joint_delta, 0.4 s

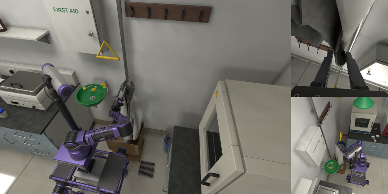R joints -13 73 63 128 -49 -91 -49, 210 521 1143, 19 76 62, -97 26 -1, 31. Torso joints 109. Camera 597 -403 2047, -14 68 -72, 98 20 0

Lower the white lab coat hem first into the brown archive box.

R482536459482463480501491
